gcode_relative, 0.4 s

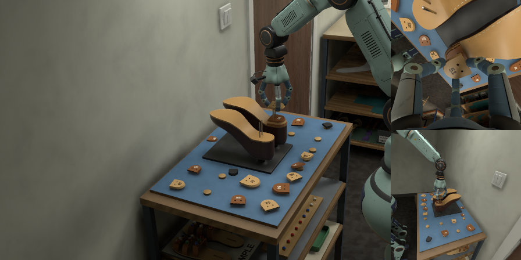R 456 -175 199, -4 1 -100, 50 -87 -3, 45, tips 0 -31 146, 26 15 146, -27 15 146. Base. Camera -193 1382 1001, 48 -75 -47, -86 -50 -7

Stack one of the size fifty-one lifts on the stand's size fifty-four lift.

G91 G1 X-0.4 Y-1.1 Z-6.4 A0.4 B0.2 C0.0 S30.3
